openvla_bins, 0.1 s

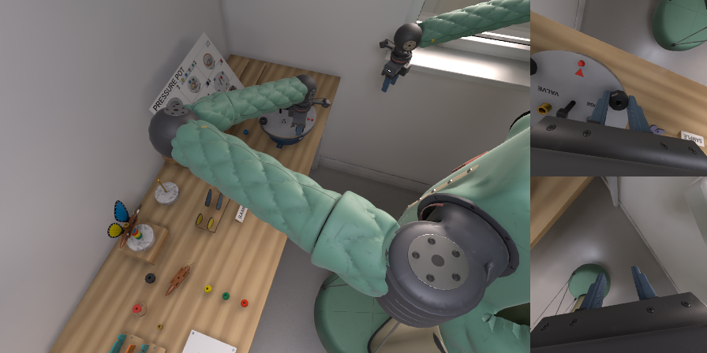R 484 -359 1224, 4 51 86, 71 -62 34, 45. L 133 -184 1204, 4 50 86, -20 85 -49, 30. Base. Camera 1073, -4 -50 -86

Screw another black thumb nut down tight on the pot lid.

128 128 128 128 128 128 105 128 128 128 130 149 164 0 128 128 128
